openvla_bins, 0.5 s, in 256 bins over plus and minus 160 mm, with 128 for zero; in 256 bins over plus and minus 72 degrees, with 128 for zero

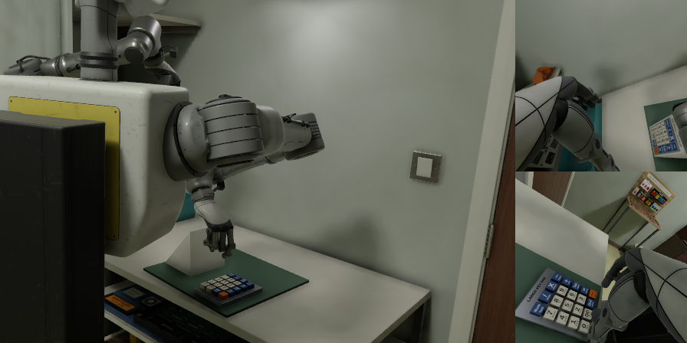R -106 224 1311, -6 97 22, 62 21 -76, 24, tips 15 23 122, 17 79 124, 7 47 80, -11 44 72. L -261 -181 1408, -7 98 20, -32 17 -93, 104, tips 9 10 133, 25 -112 135, 6 -113 135, -11 -113 131. Base. Camera 621, 7 -98 -20

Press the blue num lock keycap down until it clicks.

114 134 102 128 128 128 60 128 128 128 128 128 128 128 128 128 128 128 128 128 128 128 128 128 128 255 128 128 128 128 128 128 128 128 128 128 128 128 128 128 128
